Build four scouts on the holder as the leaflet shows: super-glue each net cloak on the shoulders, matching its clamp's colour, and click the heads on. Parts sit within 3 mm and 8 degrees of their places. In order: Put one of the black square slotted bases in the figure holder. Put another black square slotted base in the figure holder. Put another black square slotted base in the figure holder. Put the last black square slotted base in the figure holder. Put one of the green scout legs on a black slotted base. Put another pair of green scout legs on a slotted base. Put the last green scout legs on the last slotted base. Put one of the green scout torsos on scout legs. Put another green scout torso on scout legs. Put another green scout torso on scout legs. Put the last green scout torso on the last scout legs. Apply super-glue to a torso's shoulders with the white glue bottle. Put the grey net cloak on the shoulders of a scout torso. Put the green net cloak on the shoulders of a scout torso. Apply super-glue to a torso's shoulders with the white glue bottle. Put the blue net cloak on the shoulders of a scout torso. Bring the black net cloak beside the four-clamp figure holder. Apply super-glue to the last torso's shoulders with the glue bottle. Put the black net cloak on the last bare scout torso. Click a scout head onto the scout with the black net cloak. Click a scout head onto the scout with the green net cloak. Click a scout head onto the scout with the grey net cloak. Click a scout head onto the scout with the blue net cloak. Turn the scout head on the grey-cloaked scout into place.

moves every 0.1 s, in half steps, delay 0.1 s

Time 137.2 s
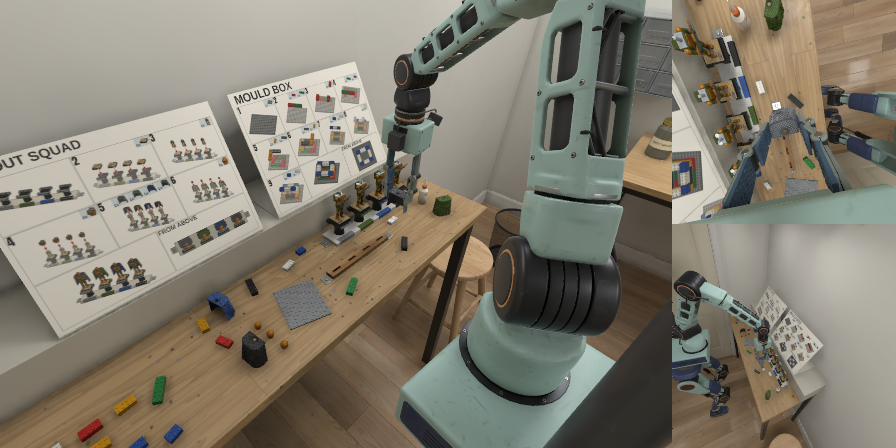C538 R537621432500600500575500434045e567503364

R446470504499428502500e505510513
R447472507500426500500e500510517
R444474507500426500500e498512520
R443476509500426500500
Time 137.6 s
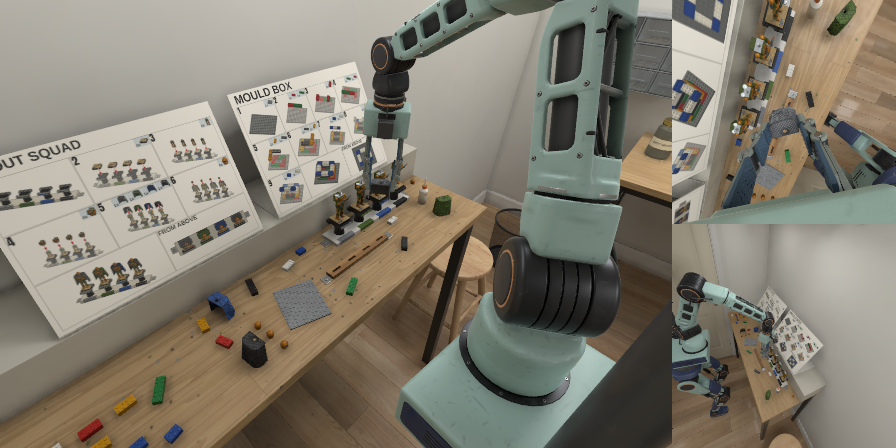C538 R524613433500600500600500491045e567504366

R442478510500426500500
R440482512500426503500
R440488512500428503500
R446502514500440500500
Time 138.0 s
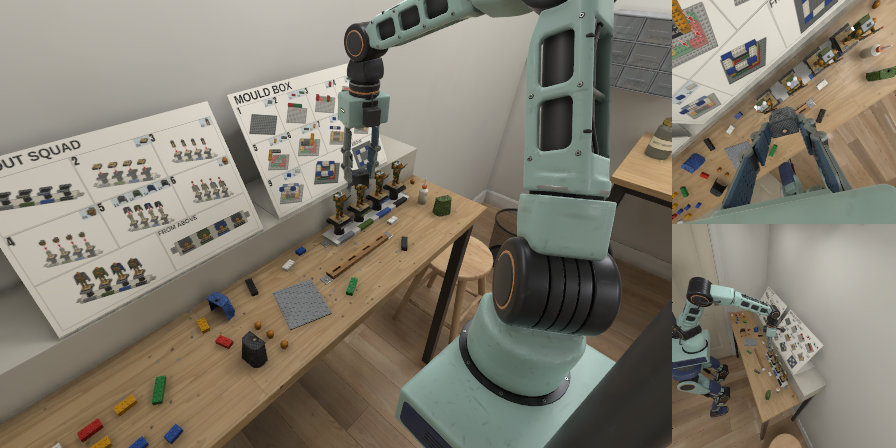C538 R511608435500600500589500546045e565508372

R453516511500456500500
R471532507502478501500
R491538503e502516518
R500532500
